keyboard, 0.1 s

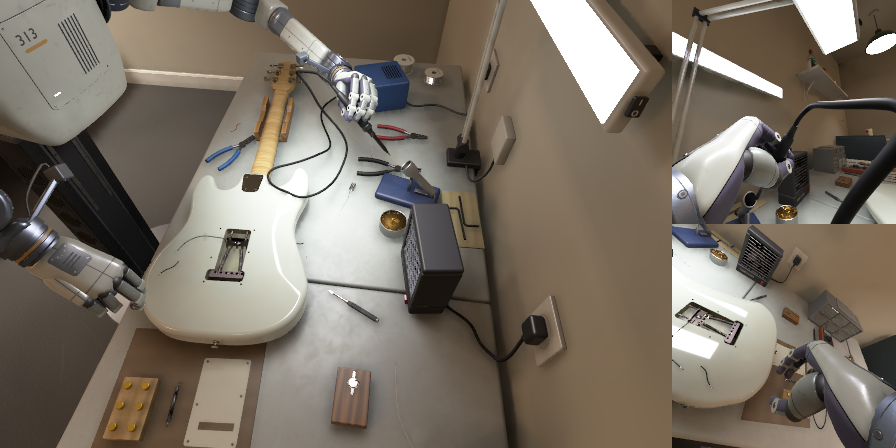R -347 560 287, 0 100 0, 95 0 -31, 34, tips 15 22 125, 24 69 126, 6 71 125, -10 40 67, -22 39 60. L 30 513 693, -4 35 -93, -54 78 32, 0, tips 16 -42 122, 21 -52 125, 4 -54 124, -13 -61 121, -28 -50 109. Base. Camera 716, 0 79 61, 100 0 0

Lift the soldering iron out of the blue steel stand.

R> x4 thumb 0 1 0 index 0 -1 0 L> a13 r8 w16 i1 e3 j2 ring 0 1 -1
